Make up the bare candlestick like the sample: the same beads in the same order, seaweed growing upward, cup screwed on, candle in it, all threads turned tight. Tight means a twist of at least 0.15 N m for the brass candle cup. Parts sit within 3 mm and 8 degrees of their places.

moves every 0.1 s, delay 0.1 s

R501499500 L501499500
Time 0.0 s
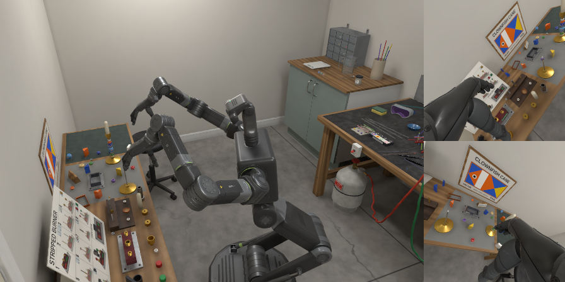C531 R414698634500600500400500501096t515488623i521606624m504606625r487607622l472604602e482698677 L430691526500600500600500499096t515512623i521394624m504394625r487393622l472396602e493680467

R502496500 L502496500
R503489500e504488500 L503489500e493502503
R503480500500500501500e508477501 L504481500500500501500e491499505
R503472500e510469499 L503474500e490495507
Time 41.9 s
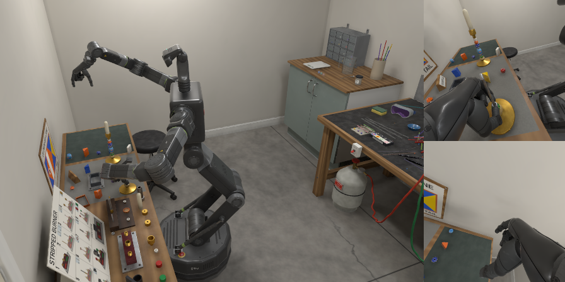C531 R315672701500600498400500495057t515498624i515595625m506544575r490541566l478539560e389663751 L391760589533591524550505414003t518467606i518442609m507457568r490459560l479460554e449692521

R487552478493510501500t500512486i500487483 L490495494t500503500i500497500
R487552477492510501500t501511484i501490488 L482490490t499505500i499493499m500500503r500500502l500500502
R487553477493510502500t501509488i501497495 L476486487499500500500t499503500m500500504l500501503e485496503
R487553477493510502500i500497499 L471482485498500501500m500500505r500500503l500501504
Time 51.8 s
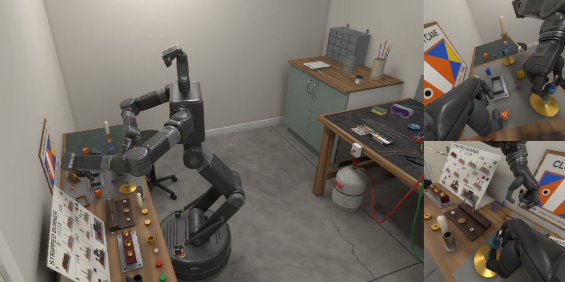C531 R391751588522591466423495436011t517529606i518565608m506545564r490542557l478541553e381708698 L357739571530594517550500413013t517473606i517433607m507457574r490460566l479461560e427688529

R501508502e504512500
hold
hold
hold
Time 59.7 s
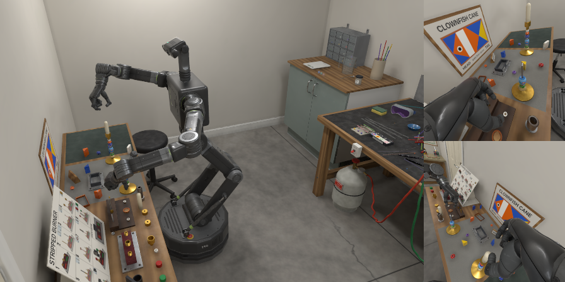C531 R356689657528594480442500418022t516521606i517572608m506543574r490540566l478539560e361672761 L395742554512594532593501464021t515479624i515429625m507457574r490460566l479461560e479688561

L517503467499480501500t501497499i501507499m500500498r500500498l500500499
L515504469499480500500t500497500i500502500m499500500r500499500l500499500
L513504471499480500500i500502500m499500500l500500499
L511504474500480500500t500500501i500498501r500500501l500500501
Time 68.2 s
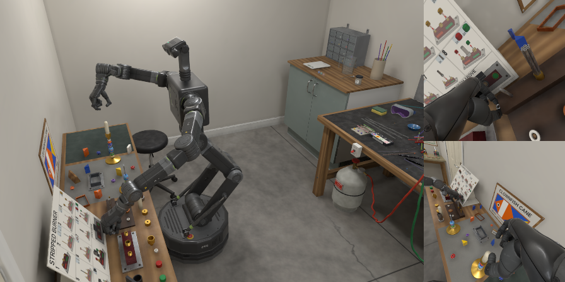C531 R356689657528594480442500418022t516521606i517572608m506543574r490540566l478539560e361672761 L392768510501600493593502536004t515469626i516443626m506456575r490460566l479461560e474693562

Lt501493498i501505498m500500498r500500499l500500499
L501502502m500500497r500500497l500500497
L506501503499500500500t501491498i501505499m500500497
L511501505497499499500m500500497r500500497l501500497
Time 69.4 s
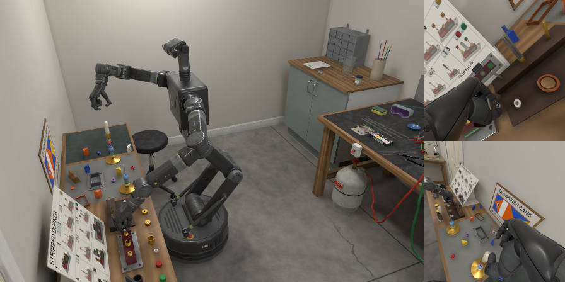C531 R356689657528594480442500418022t516521606i517572608m506543574r490540566l478539560e361672761 L404768514503599486594502535002t515466625i516442627m506456568r490459561l478460555e488690562

L521501507500506500500
L521501507500509500500
L521501507501513499500
L520501506501516499500
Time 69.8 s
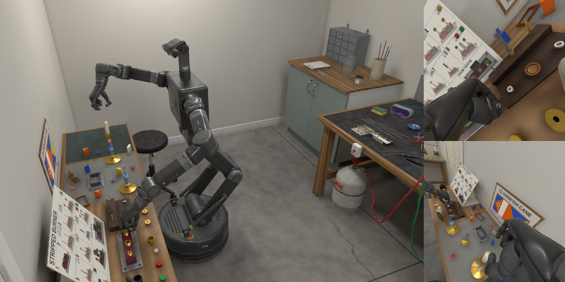C531 R356689657528594480442500418022t516521606i517572608m506543574r490540566l478539560e361672761 L412768516501599486597503526002t515466625i516442627m506456568r490459561l478460555e495688563

L520501504502518499500
L520501502504518500500
L520501501506516500500
L520501500506512500500
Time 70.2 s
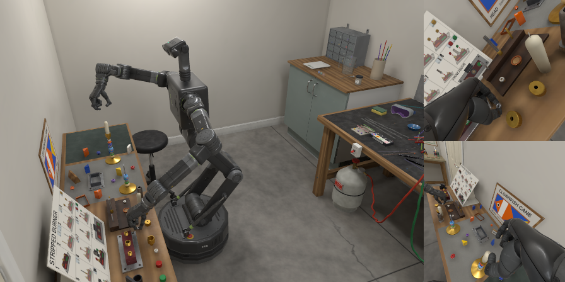C531 R356689657528594480442500418022t516521606i517572608m506543574r490540566l478539560e361672761 L419768517499599489600502503002t515466625i516442627m506456568r490459561l478460555e498688564

L520501499506508500500
L520501498506504500500
L519501498505502499500
L515501498504501499500
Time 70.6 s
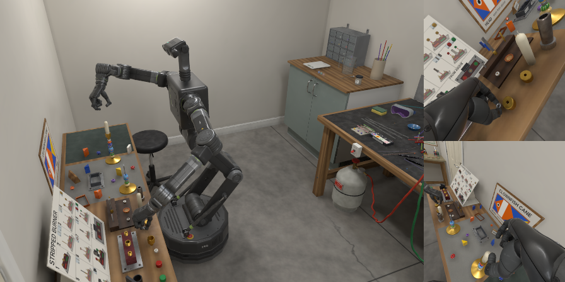C531 R356689657528594480442500418022t516521606i517572608m506543574r490540566l478539560e361672761 L425768517497600497600502494002t515466625i516442627m506456568r490459561l478460555e499688564

L510501499
hold
hold
hold
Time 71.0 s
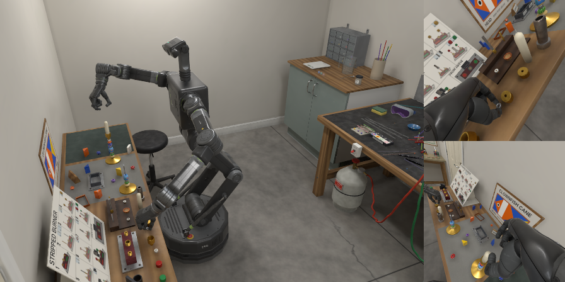C531 R356689657528594480442500418022t516521606i517572608m506543574r490540566l478539560e361672761 L428768516498600499600502494002t515466625i516442627m506456568r490459561l478460555e499688564

L501500502t500497499i501506498
Lt500499500i500502500
L501499501t500501500i500499500
L501497501501500500500t500501500i500498500
L501491501t500502500i500498500
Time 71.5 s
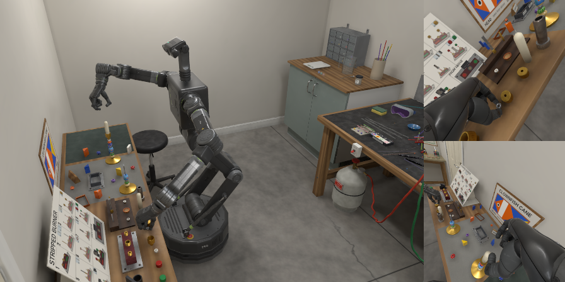C531 R356689657528594480442500418022t516521606i517572608m506543574r490540566l478539560e361672761 L429768516498600500600502494004t515468625i516441627m506456568r490459561l478460555e500688564

L500484501501498500500t500502500i499497500
L501483501502493501500t500505499i499493499m500500501r500500501l500500501
L502488501505488502500i499493499m500500502r500500502l500501502
L504494500506485503500t500502500i500495499m500500502r500501503l501501503
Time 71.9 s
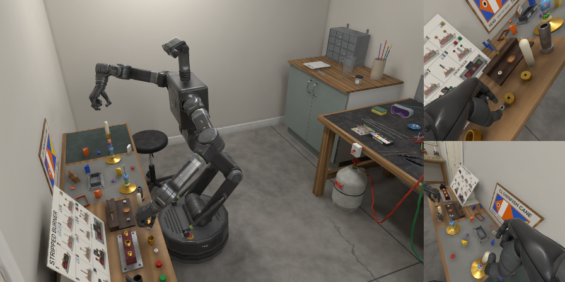C531 R356689657528594480442500418022t516521606i517572608m506543574r490540566l478539560e361672761 L429764516497600502600503499009t515471625i515437626m506456569r490459562l478460555e502686564

L504497499507483503500i500499500m500500502r500501503
L504498500507482503500m500500502l500500502
L503498501507483503500m500500502r500500502l500500502
L504497500507483503500m500500502
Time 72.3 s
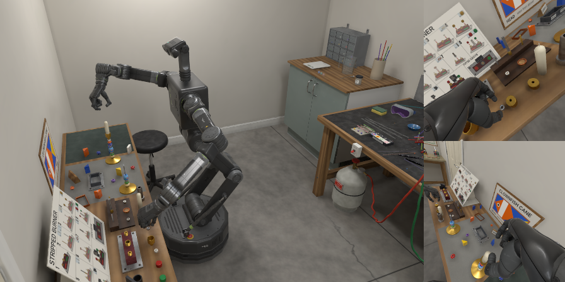C531 R356689657528594480442500418022t516521606i517572608m506543574r490540566l478539560e361672761 L430763516492599510597505522012t515472625i515434626m506456571r490460565l479461558e505685565

L504497500507483503500m500500502
L504497500506483502500m500500502
L503498500506485502500
L502498501504490502500
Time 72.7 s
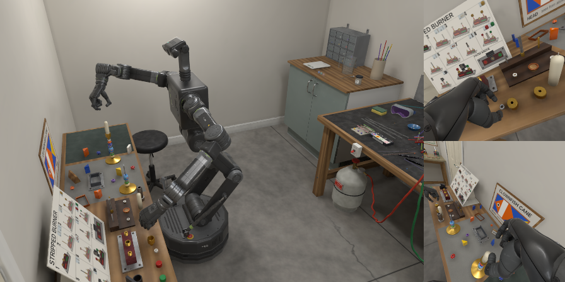C531 R356689657528594480442500418022t516521606i517572608m506543574r490540566l478539560e361672761 L431762515486598517589505544012t515472625i515434626m506456574r490460566l479461559e508683566

hold
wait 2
Lt500501500i500498500
Lt500509501i499488501
Lt500523501i499474501
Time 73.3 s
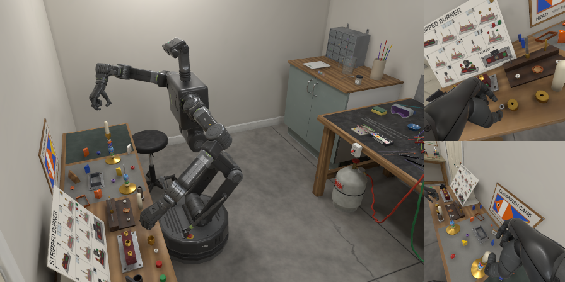C531 R356689657528594480442500418022t516521606i517572608m506543574r490540566l478539560e361672761 L432762516483597519586505550012t515472625i515434626m506456574r490460566l479461559e510683567

Lt500534499i500467498
Lt500531497i501473496
hold
hold
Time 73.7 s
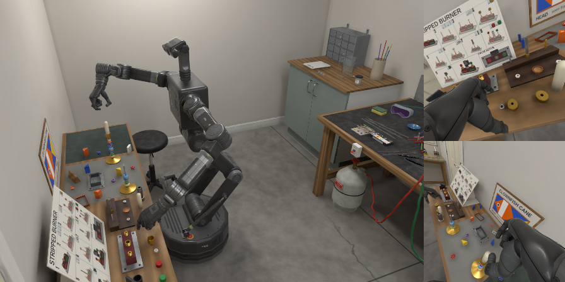C531 R356689657528594480442500418022t516521606i517572608m506543574r490540566l478539560e361672761 L432762516483597518586505550062t515505625i515400625m506456574r490460566l479461559e510683567

hold
hold
L500498501500499500500t500498501i499508502
Lt500493501i499515502
Lt500489501i500517496
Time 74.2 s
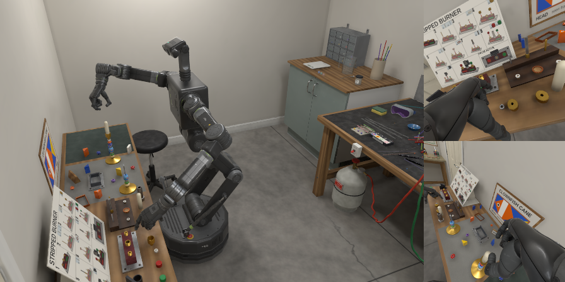C531 R356689657528594480442500418022t516521606i517572608m506543574r490540566l478539560e361672761 L432762516483597519586505550071t515512623i515396624m506456574r490460566l479461559e510683567

L500499501t500486501i500513492
Li501511485
Li501511487
Lt500499497i501510491
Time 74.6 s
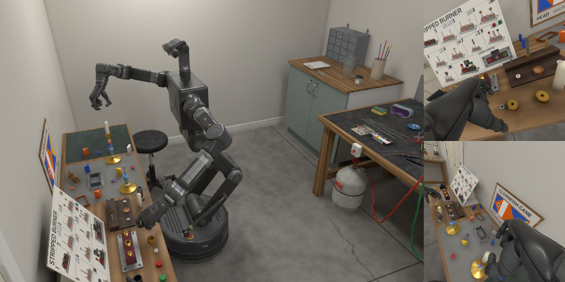C531 R356689657528594480442500418022t516521606i517572608m506543574r490540566l478539560e361672761 L432762516483597518586505551044t515497626i515418616m506456574r490460566l479461559e510683567

Lt500495493i501509497
Lt501489485
Lt501489484i501505500
Lt501491488i501504500
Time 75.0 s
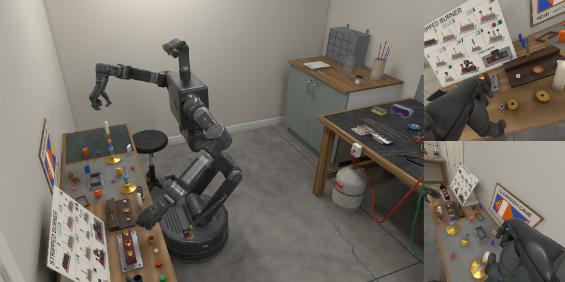C531 R356689657528594480442500418022t516521606i517572608m506543574r490540566l478539560e361672761 L432762516483597518586505551031t516489618i517430608m506456574r490460566l479461559e510683567

Lt500492495
Lt501490499i500502500
Lt500499500m500500499
Lt500500499i500503499m500500497r500500498l500500498
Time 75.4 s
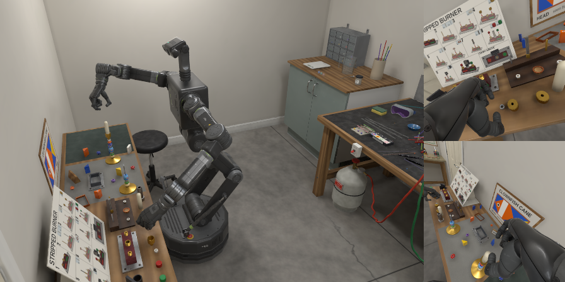C531 R356689657528594480442500418022t516521606i517572608m506543574r490540566l478539560e361672761 L432762516483597518586505551017t516477606i518434608m506456574r490460566l479461559e510683567

L500500501t500498500i499500500m500500501r499500500l501500500
L497506502i500499500m500500501l500500501
L495514504t501496500r500500501l500500501
L494520504t500499500i500502500
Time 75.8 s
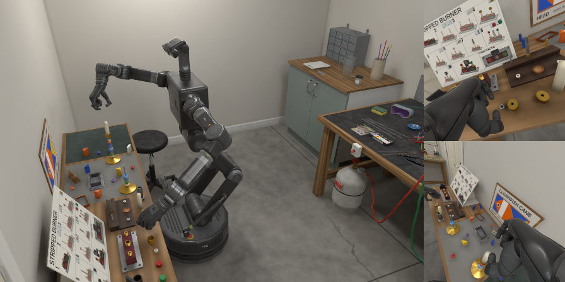C531 R356689657528594480442500418022t516521606i517572608m506543574r490540566l478539560e361672761 L431763516483597518586506551014t517475607i517434607m506456574r490460566l479461559e509683567

L494521503t500500499m500500497r500500498l500500498
L497518502t500499500i500501500m500500501r499500500l501500500
L498514502i500499500m500500501r500500501l500500501
L501507501r500500501l500500501
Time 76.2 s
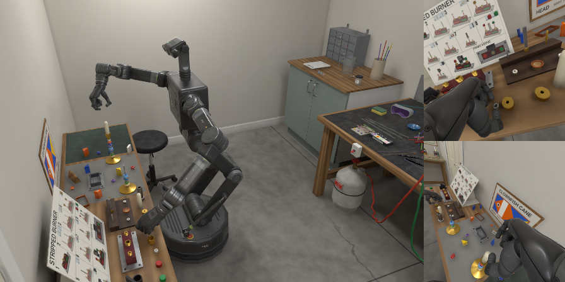C531 R356689657528594480442500418022t516521606i517572608m506543574r490540566l478539560e361672761 L429772517483597519586505551012t517473606i518436607m506456573r490460565l479461559e505686565

hold
hold
hold
Lt500498501i500502500
Lt500496501i500505500
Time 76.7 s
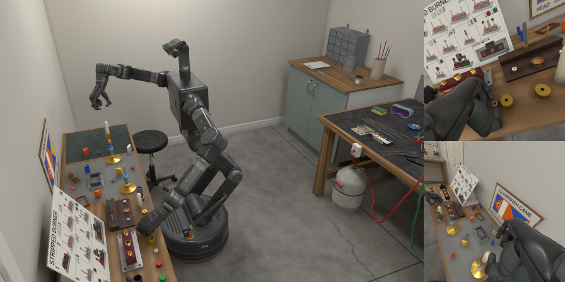C531 R356689657528594480442500418022t516521606i517572608m506543574r490540566l478539560e361672761 L429773516483597518586505551011t518471606i518435608m506456574r490460566l478461560e504686565

hold
Lt500497500i501505500
Lt500498500i501505500
Lt500498500i501505500
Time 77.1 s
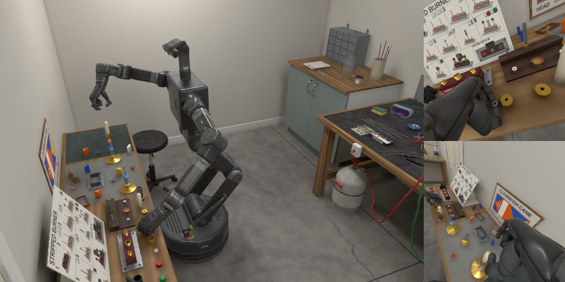C531 R356689657528594480442500418022t516521606i517572608m506543574r490540566l478539560e361672761 L430773516483597518586505551004t518468606i518440608m506456574r490460566l478461560e504686565

Lt500501501i500501500
L499500502t500499500i500501499m500500499r500500499l501500499
L499498502t500498499i500502498m500500497r500500497l501500497
L499491502500501500500
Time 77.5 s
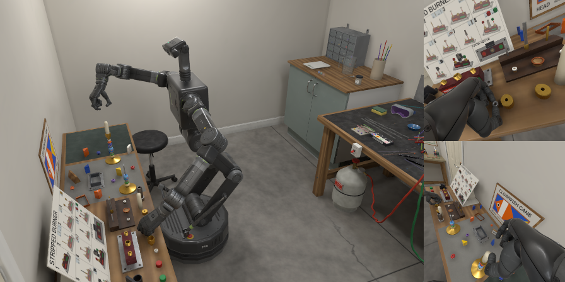C531 R356689657528594480442500418022t516521606i517572608m506543574r490540566l478539560e361672761 L429773516483597518586505551003t518467606i519442608m506456573r490460565l479461559e504686565

L497481503t500497499i501504498m500500497r500500497l501500497
L493472508499503500500t500498499i501503499m500500497r500500497
L487467516499506500500t499499499i500503499m500500497l500499498
L481463524500510500500r500499498
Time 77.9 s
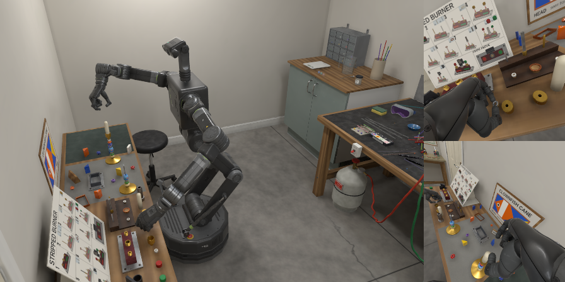C531 R356689657528594480442500418022t516521606i517572608m506543574r490540566l478539560e361672761 L427765519484597518588506547002t518466606i519442608m507456569r490460561l479461555e507684566

L476460529501512500500
L474461533500513500500t500499500
L473464535500513500500
L472467538500514500500
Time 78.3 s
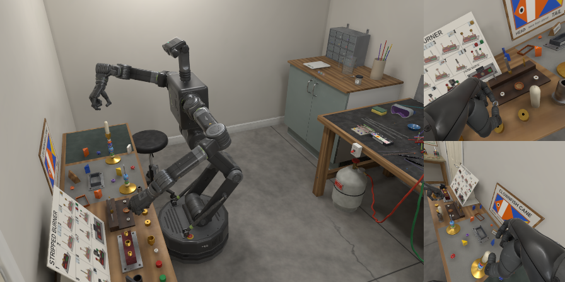C531 R356689657528594480442500418022t516521606i517572608m506543574r490540566l478539560e361672761 L419752530487597520594506534002t518467606i518442608m507456568r490459560l479460555e509682567

L472470541500515500500
L472473544500516500500
L472476546501517500500
L472480547501518500500
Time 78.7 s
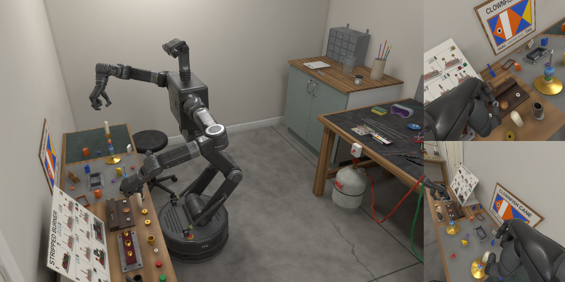C531 R356689657528594480442500418022t516521606i517572608m506543574r490540566l478539560e361672761 L408741546491597523599506514002t518467606i518442608m507456568r490459560l479460555e507682566

L473482548500518500500
L473484549500518500500
L474486549500518500500t500498498
L475488548501518500500
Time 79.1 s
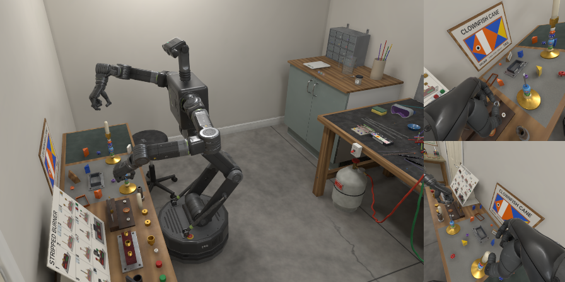C531 R356689657528594480442500418022t516521606i517572608m506543574r490540566l478539560e361672761 L398735564497597524599505490002t518467606i518443608m507456568r490459560l479460555e500685564

L477488545501517500500e472505495
L482490536500514500500e474501496
L488492526500510500500e482502498
L494496514500506500500e490502499
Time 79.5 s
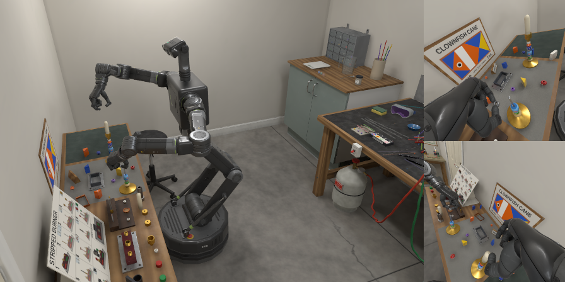C531 R355689657528594480442500418022t516521606i517572608m506543574r490540566l478539560e361672761 L389731581503597524595505468002t518466606i518442608m507456568r490459560l479460555e487687562

hold
hold
hold
hold
L503499510
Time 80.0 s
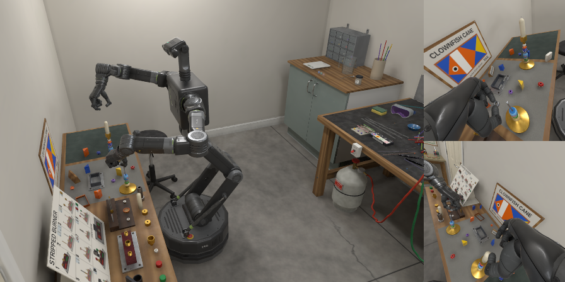C531 R356689657528594480442500418022t516521606i517572608m506543574r490540566l478539560e361672761 L389731582504597524594505466002t518466606i518442608m507456568r490459560l479460555e486688562

L505500518
L506501519
L505503514
L503505508
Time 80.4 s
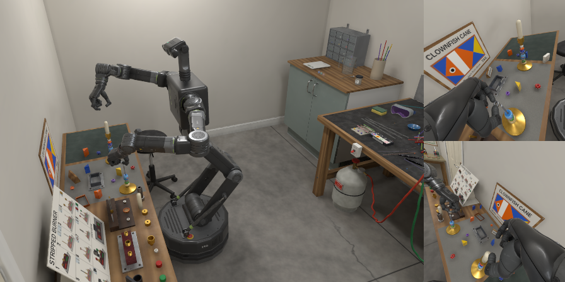C531 R356689657528594480442500418022t516521606i517572608m506543574r490540566l478539560e361672761 L390731587504597524594505466002t518466606i518442608m507456568r490459560l479460555e488688562

L501506504
L500507502
L500509501
L501517501
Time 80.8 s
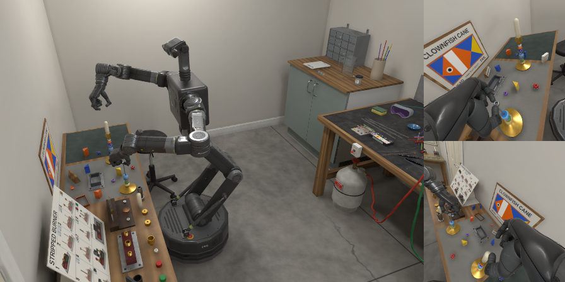C531 R356689657528594480442500418022t516521606i517572608m506543574r490540566l478539560e361672761 L391734588504597524594505466002t518466606i518442608m507456568r490459560l479460555e488688562

L501524501
L501528502t500499501i500502500
L500527501t500499502i500501501m500500506r500501506l500501505
L500522501t500496502i500504501
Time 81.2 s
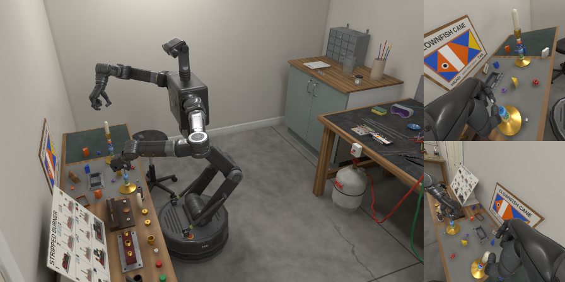C531 R356689657528594480442500418022t516521606i517572608m506543574r490540566l478539560e361672761 L391742588504597525594505466000t518465605i519445607m507456568r490459560l479460555e488690562

L501516501t500496501i500499501
L501508502t500496500
L501503502t500499499i500502499r500499500
Lt501498498i501506497m500500497r500500497l501500498
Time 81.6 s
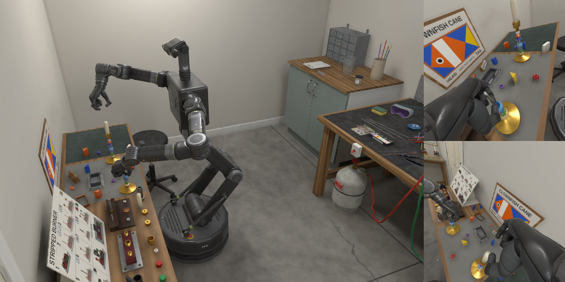C531 R356689657528594480442500418022t516521606i517572608m506543574r490540566l478539560e361672761 L391749588504597525594505466000t517462607i519444608m507457574r490460566l478461559e487691562

hold
Lm500500497r500500497l501500497
Li501504498m500500497r500500497
Lm500500497r500500497l500500498
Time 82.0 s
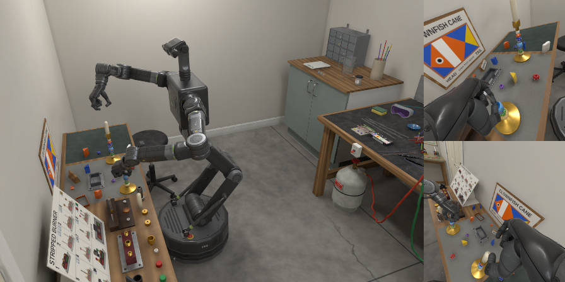C531 R356689657528594480442500418022t516521606i517572608m506543574r490540566l478539560e361672761 L390750588504597525594505466000t518462606i519447607m507456570r490460563l479461557e487692562

Lm500500497r500500497l500500498
hold
Lm500500497r500499498l500499498
hold
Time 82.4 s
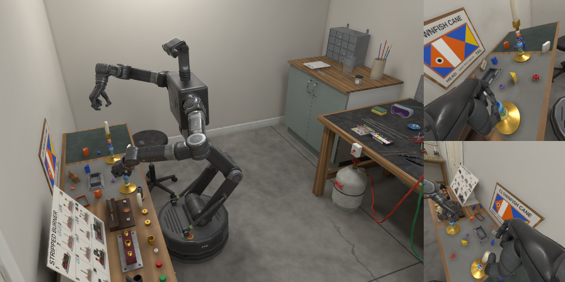C531 R356689657528594480442500418022t516521606i517572608m506543574r490540566l478539560e361672761 L391750588504597525594505466000t518462606i519447607m507456567r490460560l479461555e487692562

hold
Lm500499499r499499499l500499499
hold
hold
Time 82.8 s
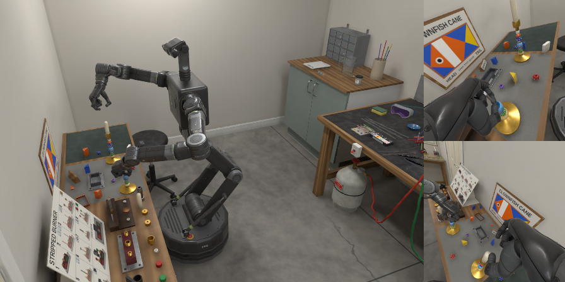C531 R356689657528594480442500418022t516521606i517572608m506543574r490540566l478539560e361672761 L391750588504597525594505466000t518462606i519447608m507456565r490459559l479460553e487692562

hold
hold
hold
hold
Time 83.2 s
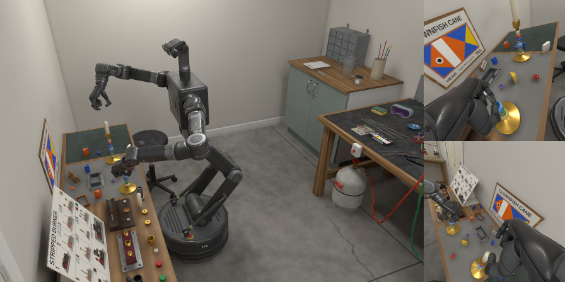C531 R356689657528594480442500418022t516521606i517572608m506543574r490540566l478539560e361672761 L391750588504597525594505466000t518462606i519446608m507455564r490459558l478459553e487692562

hold
hold
R500498502 Lr500499499
R496492507499502502500 Lt500499499i500502499
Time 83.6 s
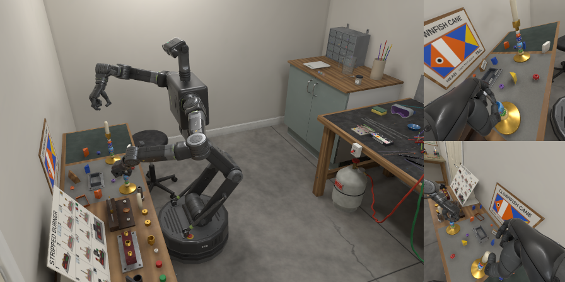C531 R356689657528594480442500418022t516521606i517572608m506543574r490540566l478539560e361672761 L391750588504597525594505466000t518462606i519446608m507455564r490459558l478459553e487692562

R490485513499504504500 L501499502500499500500t500501500i500499500r500501500
R484477520499506506500 Lr500501501
R481473523499507507500 L500498500t500502500i500498500
R480471524498508508500 L497495492t500502500i500498500
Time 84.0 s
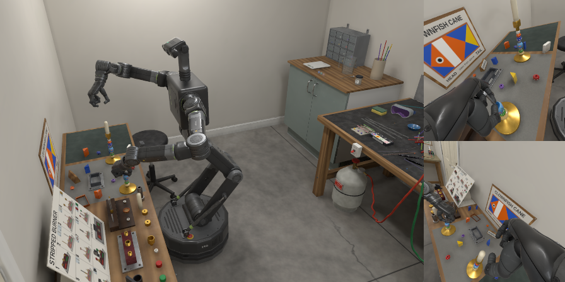C531 R352685661523595478439497421022t516521606i517572608m506543574r490540566l478539560e362670764 L391750588504597525594505467000t517463606i519445608m507455564r490459558l478459553e487691562

R479471524498508509500 L494490483t500504500i500497500
R479471524498508509500 L493481479t500509501i499490500m500501504r500500502l500500502
R479471524498507508500 L493471480t499509501i498489500m500500506r500501504l500500503
R480471524498507508500 L495461484t500506501m500500506l500500503
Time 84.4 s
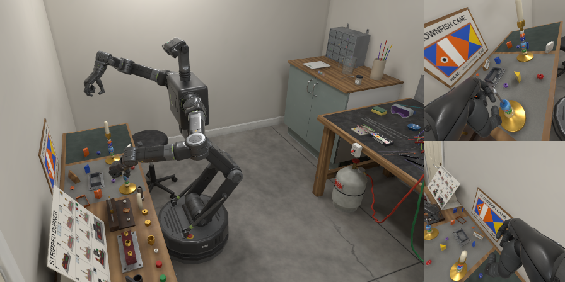C531 R342672670508596474431486429022t516521606i517572608m506543574r490540566l478539560e365664772 L388745582504597525594505467008t517470606i519438608m507456567r490459559l478459554e485691562

R479471525499508508500 L498455487499499500500m499500505r500502503l500500503
R479472525499508508500 L508459486499494500500m499501504r500500502
R479471525498508508500 L518467482498488499500r500500502
R480471524498508508500 L528479480498484499500r500500502l500500501
